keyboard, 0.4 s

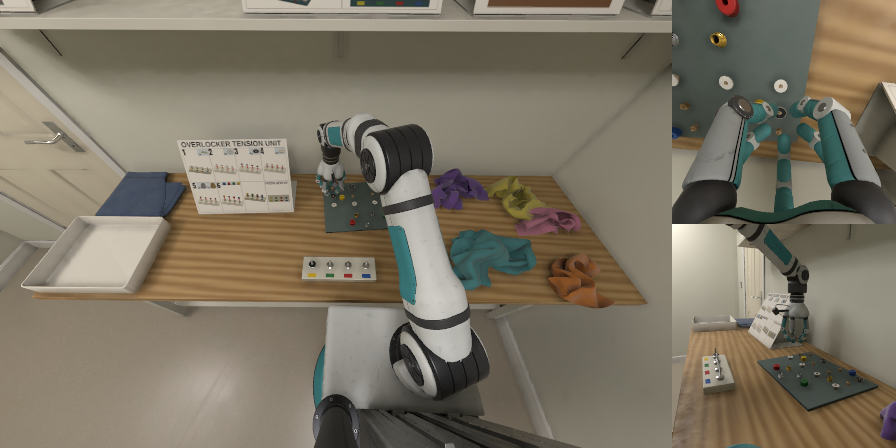R -16 686 648, 0 100 0, -69 1 72, 34, tips 0 -25 147, 24 -8 147, 15 20 147, -15 20 147, -24 -8 147. Camera 782, 0 83 56, 100 0 0

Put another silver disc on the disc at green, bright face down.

> d4 f8 w23 e2 x1
